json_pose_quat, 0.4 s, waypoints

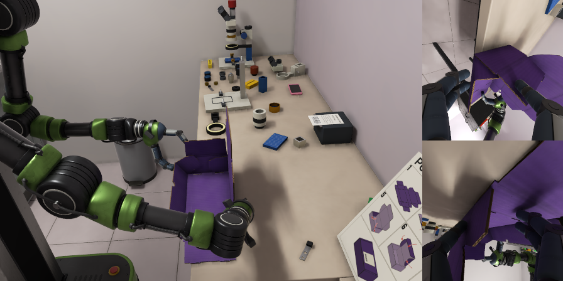R 641 -121 794, -30 68 -67, -82 -55 -19, 83, tips 0 -53 145, 12 48 145, -12 47 147. L 512 120 845, 71 -41 -57, 68 18 71, 78, tips 0 48 145, 12 -47 147, -12 -48 146. Base. Camera 647 -809 1482, -2 85 -53, 100 -2 -8
{"right": {"position": [0.641, -0.121, 0.794], "rotation": [0.264, -0.823, 0.396, 0.312], "gripper": 0.083, "thumb": [0.000, -0.053, 0.145], "index": [0.012, 0.048, 0.145], "middle": [-0.012, 0.047, 0.147]}, "left": {"position": [0.512, 0.120, 0.845], "rotation": [0.447, 0.627, 0.626, 0.120], "gripper": 0.078, "thumb": [0.000, 0.048, 0.145], "index": [0.012, -0.047, 0.147], "middle": [-0.012, -0.048, 0.146]}, "base": [0.000, 0.000, 0.000]}

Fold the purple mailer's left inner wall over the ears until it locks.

{"right": {"position": [0.637, -0.119, 0.780], "rotation": [0.274, -0.828, 0.384, 0.302], "gripper": 0.081, "thumb": [0.000, -0.049, 0.146], "index": [0.012, 0.050, 0.147]}, "left": {"position": [0.531, 0.111, 0.846], "rotation": [0.437, 0.651, 0.613, 0.095], "gripper": 0.080, "thumb": [0.000, 0.049, 0.145]}}
